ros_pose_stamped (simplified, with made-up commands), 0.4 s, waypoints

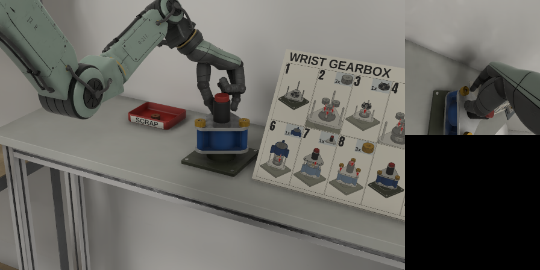R 734 47 120, -9 -28 -96, 92 -39 3, 16, tips 19 31 148, 20 80 150, 8 52 90, -13 49 80. Camera -399 -909 708, 68 61 -41, 67 -74 0
pose: {position: {x: 0.7342, y: 0.0466, z: 0.1199}, orientation: {x: 0.825, y: 0.545, z: -0.118, w: 0.093}}
gripper: {position: 0.0159}
thumb: {thumb_x: 0.0190, thumb_y: 0.0310, thumb_z: 0.1485}
index: {index_x: 0.0203, index_y: 0.0797, index_z: 0.1498}
middle: {middle_x: 0.0077, middle_y: 0.0524, middle_z: 0.0899}
ring: {ring_x: -0.0134, ring_y: 0.0486, ring_z: 0.0799}

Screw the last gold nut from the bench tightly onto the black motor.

pose: {position: {x: 0.7515, y: 0.0489, z: 0.1195}, orientation: {x: 0.825, y: 0.545, z: -0.117, w: 0.094}}
gripper: {position: 0.0160}
thumb: {thumb_x: 0.0193, thumb_y: 0.0311, thumb_z: 0.1485}
index: {index_x: 0.0198, index_y: 0.0805, index_z: 0.1499}
middle: {middle_x: 0.0076, middle_y: 0.0523, middle_z: 0.0899}
ring: {ring_x: -0.0134, ring_y: 0.0486, ring_z: 0.0795}
